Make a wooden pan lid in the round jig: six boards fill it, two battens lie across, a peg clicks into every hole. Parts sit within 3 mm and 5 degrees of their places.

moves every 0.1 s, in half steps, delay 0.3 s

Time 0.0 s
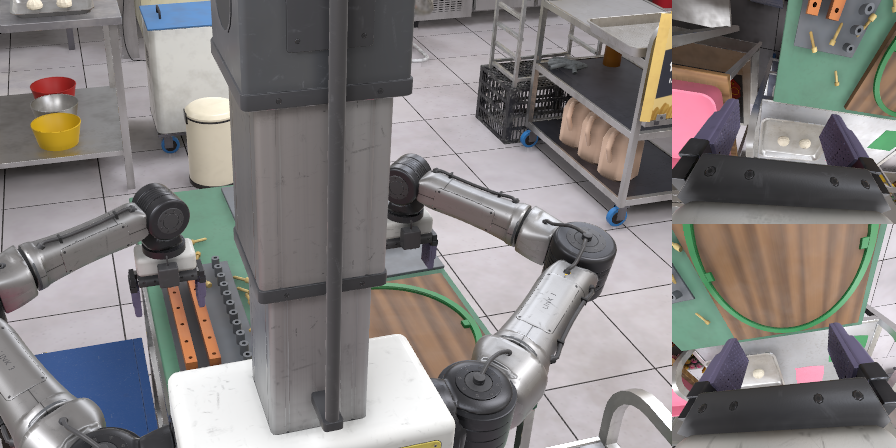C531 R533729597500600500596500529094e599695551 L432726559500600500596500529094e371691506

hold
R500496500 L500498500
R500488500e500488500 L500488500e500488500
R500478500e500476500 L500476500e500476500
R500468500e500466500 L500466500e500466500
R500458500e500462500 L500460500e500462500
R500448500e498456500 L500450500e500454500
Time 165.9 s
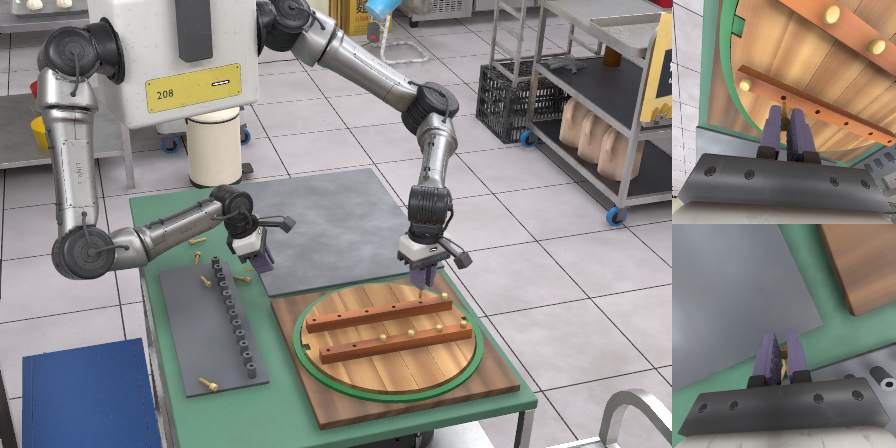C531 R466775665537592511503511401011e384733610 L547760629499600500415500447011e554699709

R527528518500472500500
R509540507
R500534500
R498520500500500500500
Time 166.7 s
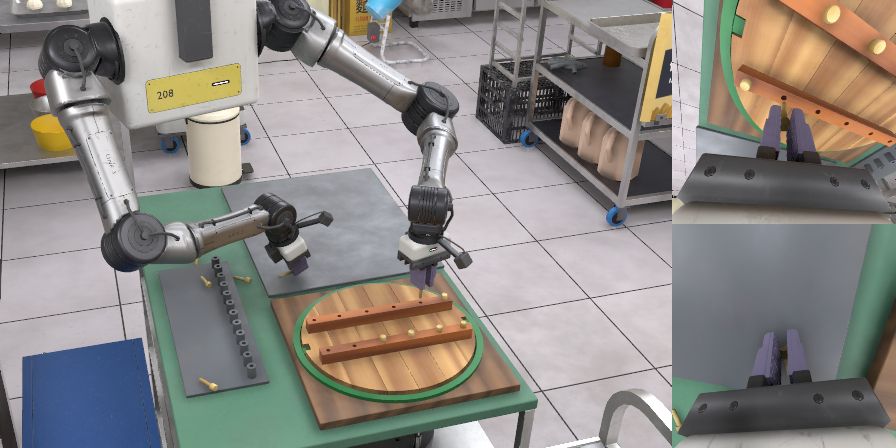C531 R482782675527592528552510415011e407727612 L547760629499600500415499447011e554699709

R500500500
hold
hold
hold
hold
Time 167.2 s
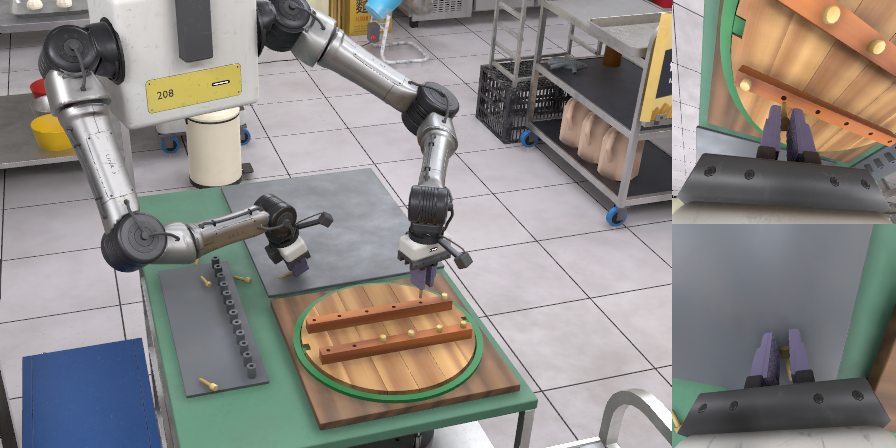C531 R482782675527592528552510415019e407727612 L547760629499600500415500447011e554699709

R491502493491500508500 L500504500
R480506487481498518500 L500510500
R473506484474498525500e533484500 L500516500500500498500
R470508481470498527500e537482504 L500520500
R472506480472498527500 L500524500
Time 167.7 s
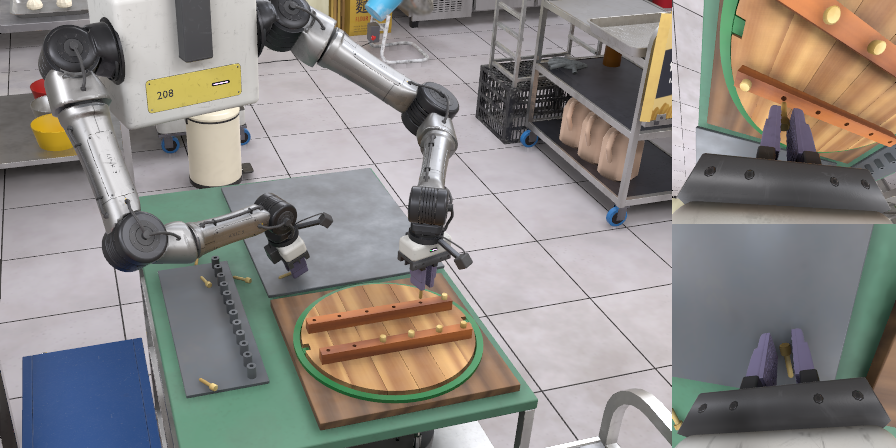C531 R481783674523594524552508415020e407727612 L547761629499600500415499447011e554700709

R475504486477498522480 L500526500
R486504492486500513500 L500524500
R495504497495500505500 L500518500
L500514500
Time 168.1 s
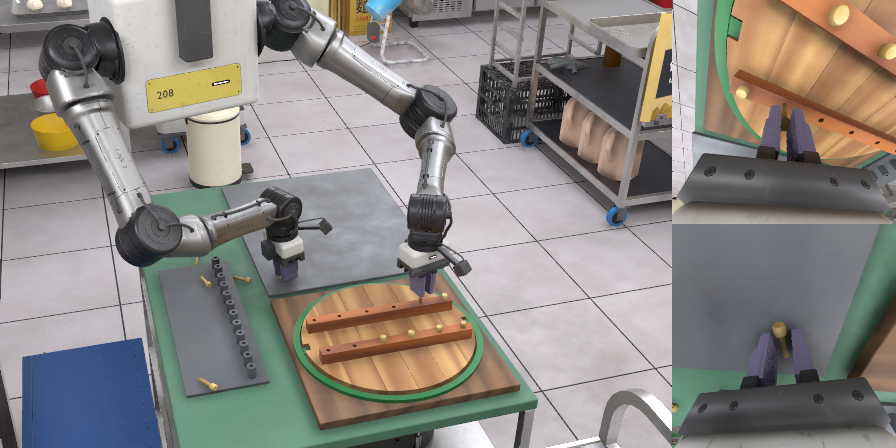C531 R475784670504600504553502415020e414724613 L547766629500600500415500447011e553701709

hold
hold
L500504500500500500513
hold
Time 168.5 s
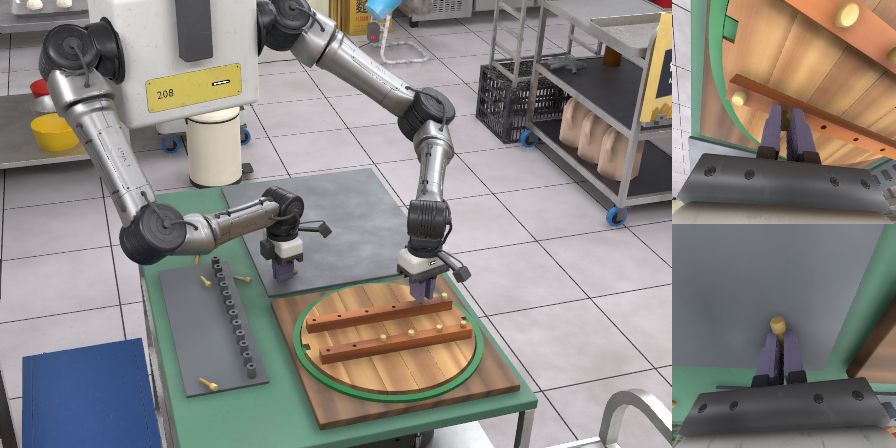C531 R473785670500600500553500415005e416723614 L547768629500600500415500447011e552703708

hold
hold
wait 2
R500498500 L500498500
R500486500 L498486500
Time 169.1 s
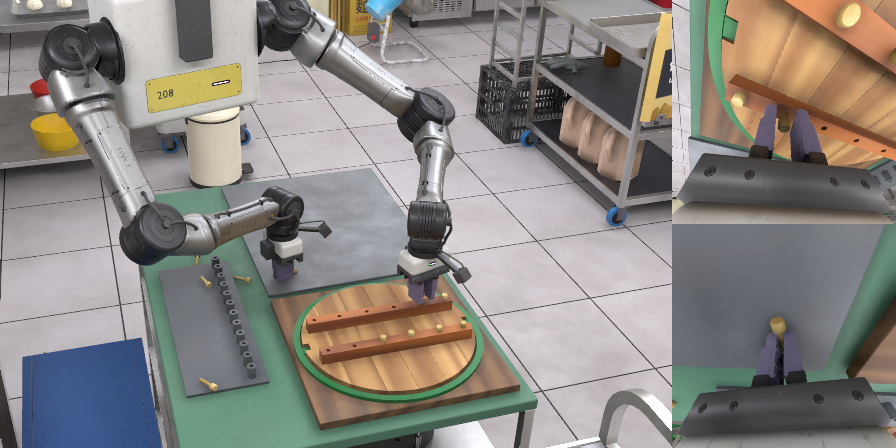C531 R473785670500600500553500415005e416723614 L547769629500600500415500447024e552703708

R500470500 L493474497
R500450500 L486478490
R502438498 L479494485
R510450488503500495500 L484512489e496502489
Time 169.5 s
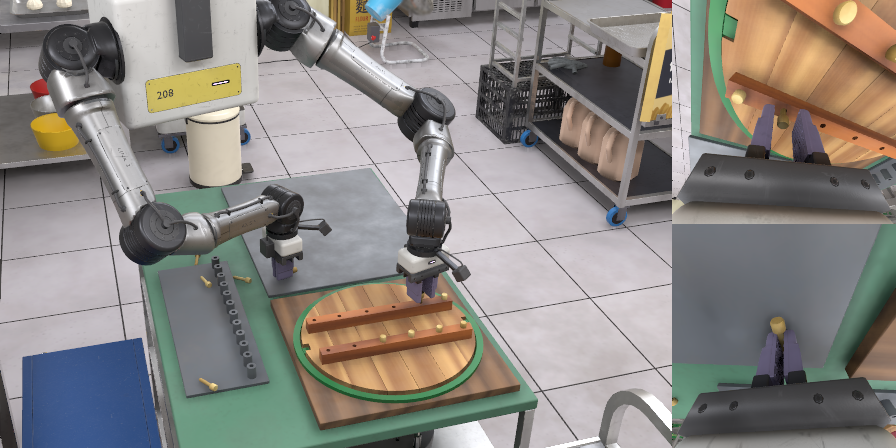C531 R473783670500600500553500415005e416723613 L547767629500600500415500447024e552702708

R524466474508500486500 L493524495
R544470452516500475500 L500532502
R561466431522500466500 L496540503
R572462414527500457500e454478443 L496530503
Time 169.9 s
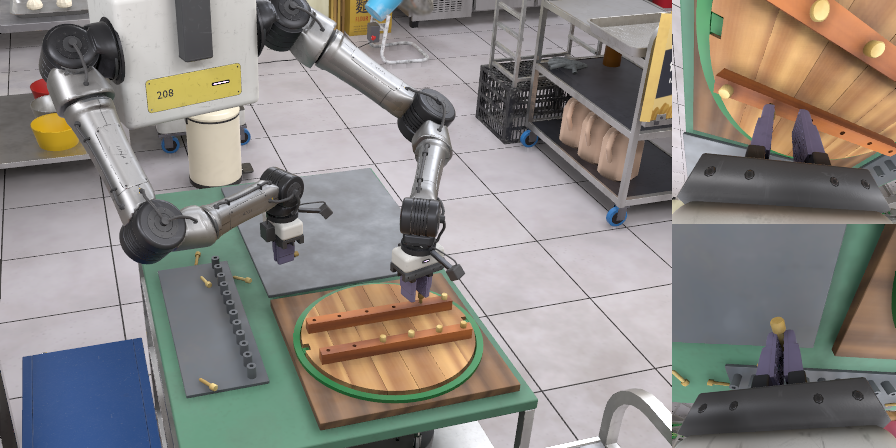C531 R475772668503600502553500415005e417720610 L544766627500600500415500447024e552702706

R580456409528500452500 L498514502
R579454407528500452500 L494494503497500505500
R578454409529500454500 L487470504493500507500
R566460424524500461500 L465450510487500520500
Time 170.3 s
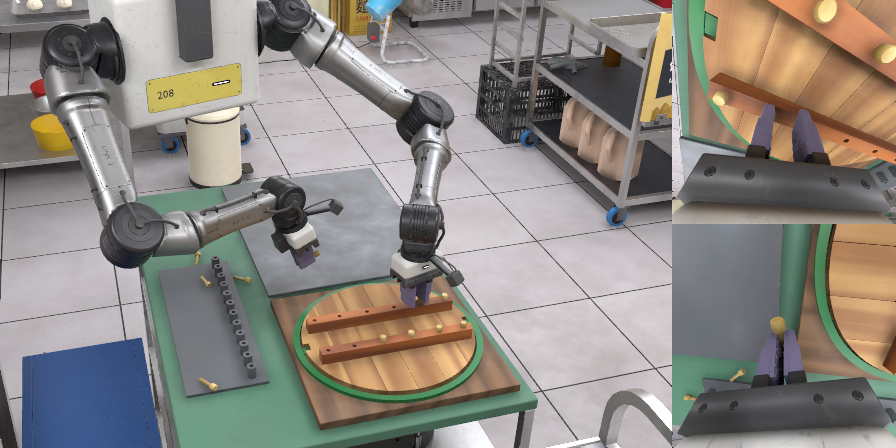C531 R489764653529594518553500415005e409716599 L544769627501600500415501447024e551703706

R553468440519502468500 L442442516480500534500
R531482466511502480500 L415440525472500548500
R512494486505500491500 L401434527465500555500
L405434527467502554500
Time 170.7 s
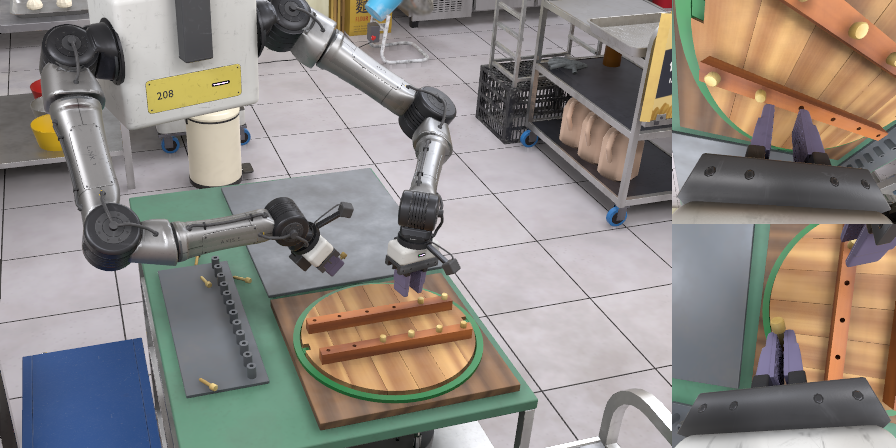C531 R504755635555576535553500415005e402713593 L538762628490599494416488447024e552702710

R502500500 L419440524472502548500e502492560
L446460514481500532500
L473480507489500518500
L488492502
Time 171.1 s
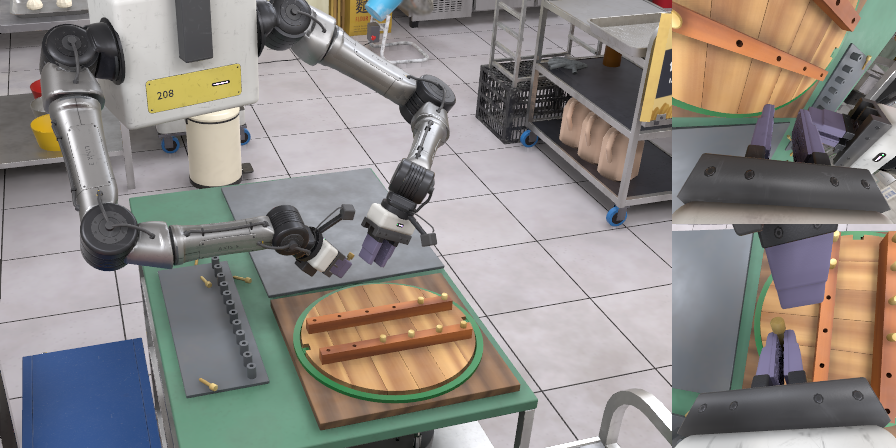C531 R507753632560571537553500415005e401712592 L518748634455585472428447456024e554701725

hold
hold
hold
L489514494
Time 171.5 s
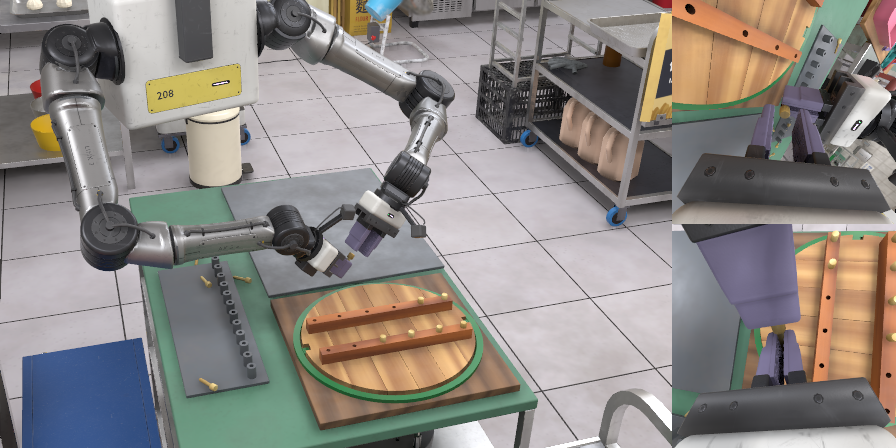C531 R507753632560571537553500415005e401712592 L513744635445577466435436460024e554701731

L482524489500500500476
L484520491
L493508495
hold
hold
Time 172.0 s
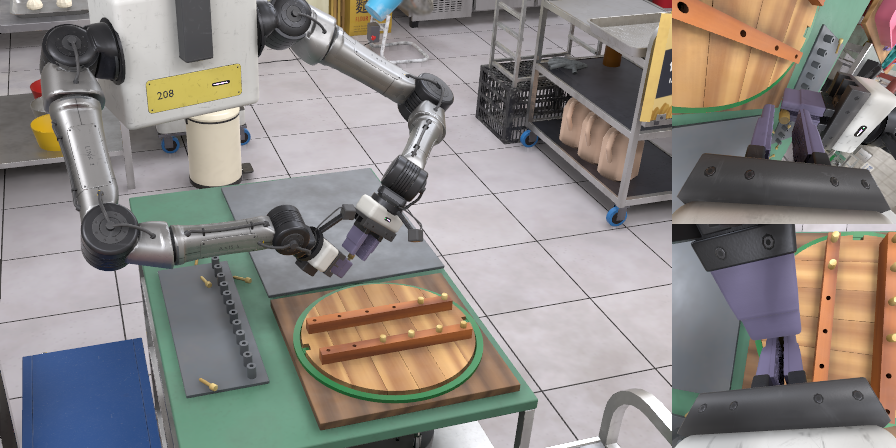C531 R507753632560571537553500415005e401712592 L511747634445577466435436460024e553703729

hold
L500500500
hold
hold
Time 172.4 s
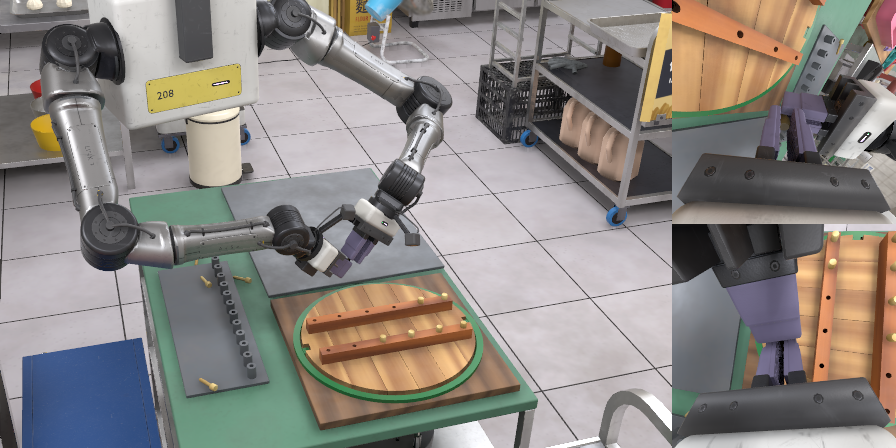C531 R507753632560571537553500415005e401712592 L510748633445577466435436460011e552704729

R500500500500500500515
hold
hold
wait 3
R493492495 L502496502
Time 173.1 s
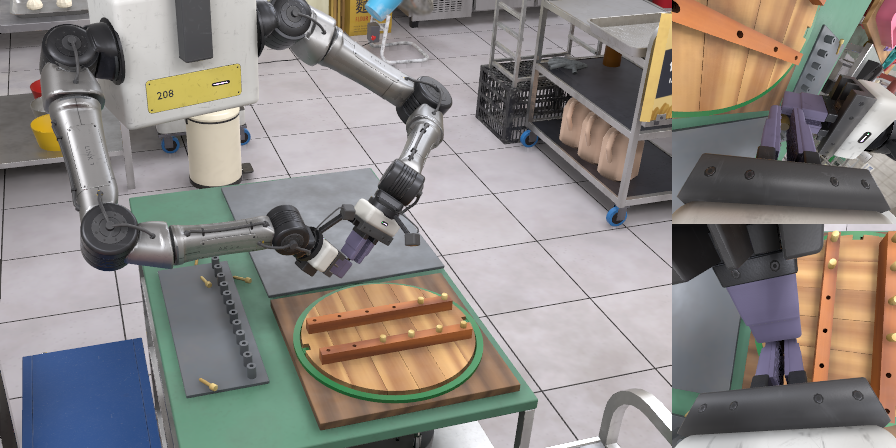C531 R507753632560571537553500415010e401712592 L510748633445577466435436460011e552704729

R480476487 L509488507
R475472484 L511484506
R482480487 L509488505
R486492490503502504500 L503496493504500497500
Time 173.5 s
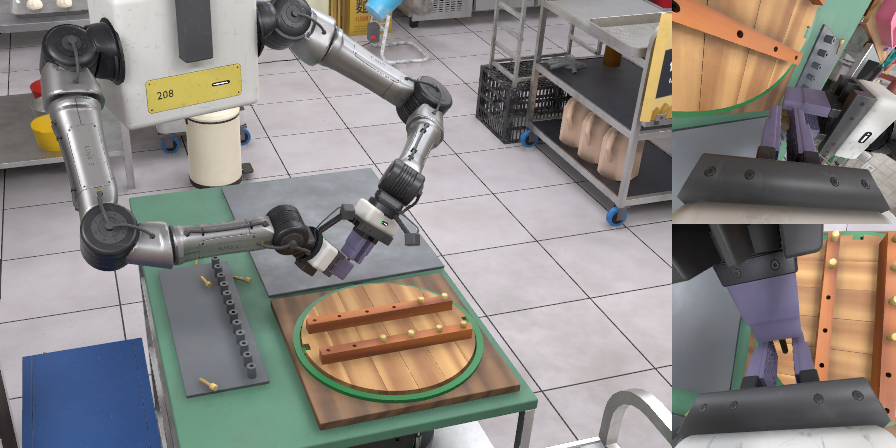C531 R506753631560571537553500415020e400712592 L510748634445577466435436460011e552703729

R479502483504508510500 L502506475507500491500
R460514466505518519500 L499516445513500480500
R434526447508530533500e456488479 L499524415520500466500
R415534430509540543500e445484475 L499530391527500457500
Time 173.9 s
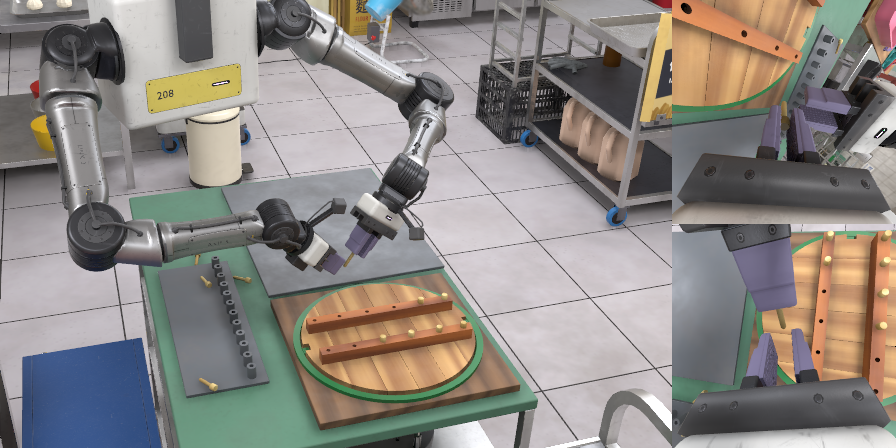C531 R502748629560571537552501415020e396710589 L512745634446577467434437459011e553702729

R405534421510546547500e439484478 L500532380530500452500
R399536420508552547500e438486482 L500530384528500450500
R397538420504554546500e439486486 L502528394527500455500
R397538418500556545500e443486488 L502528418520500464500
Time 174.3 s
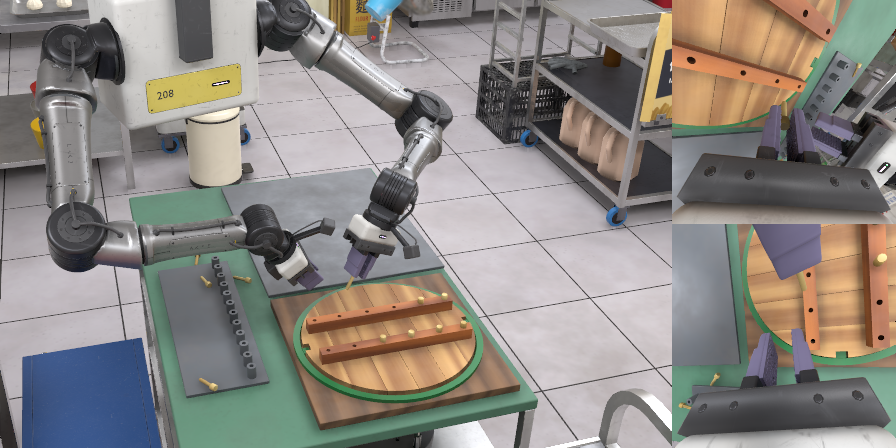C531 R489753618550582530532515406020e387708585 L512750618464591479423459452011e550705706

R399536418497558543500e448486491 L502528451512500478500
R401538422495558539500e450488494 L502524479506500489500
R402540424490556536500e455490498 L501514494
R413544432489550530500 L500506500
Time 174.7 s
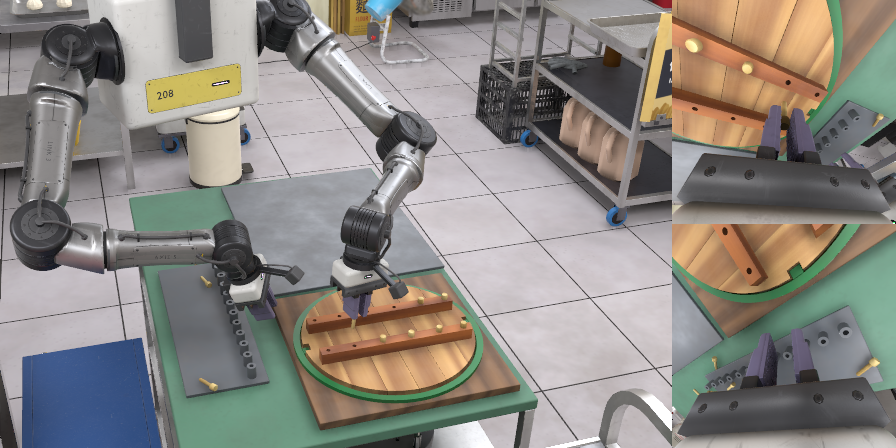C531 R467761600529594517485522404020e374705581 L512756595495600498415494447011e537703675

R434552447490540524500
R460550466493526516500
R481536485
R495518495
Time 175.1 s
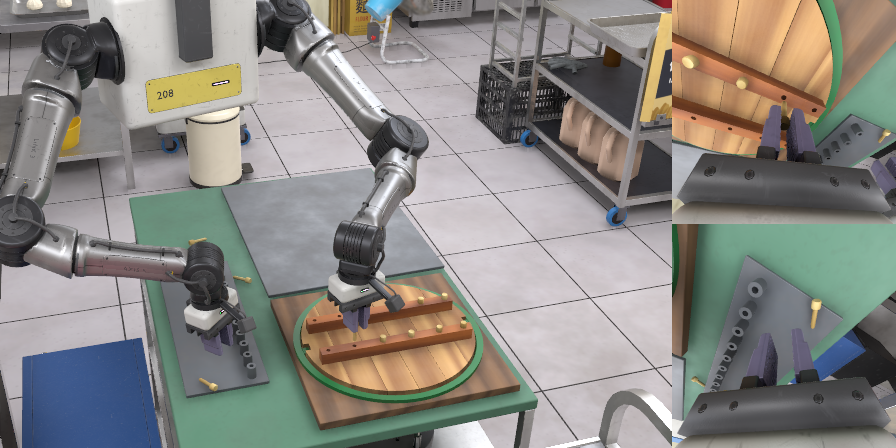C531 R446770584507600504443507418020e364703581 L512760592500600500415500447011e534703671

R498506500500500500500
hold
R500500500
hold
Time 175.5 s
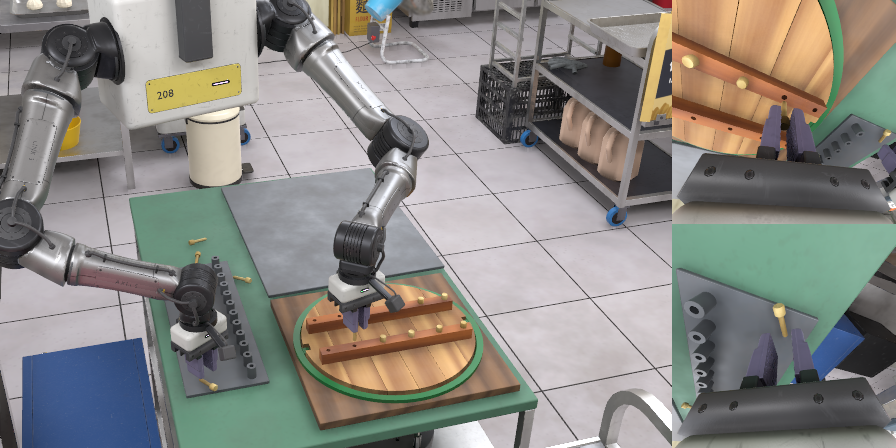C531 R440778579500600500434500425020e363705583 L512760593500600500415500447011e534703671

R502506500 L500504500
R502514500500502500500 L500510500
R500522502 L498514500502500498500
R500524500 L498518500
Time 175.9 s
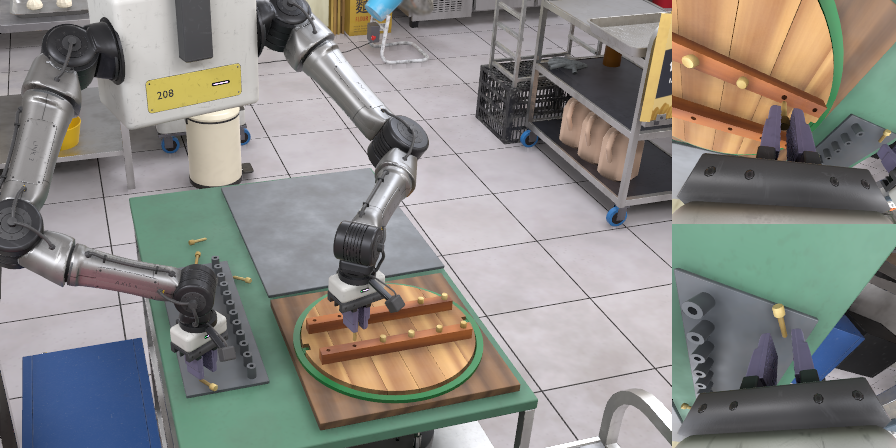C531 R440778579500600500434500425020e363706583 L512760593500600500415500447011e534703671

R500522500 L500522500
R502518500 L500526500
R500514500500500500480 L500526500
R498508500 L498520500
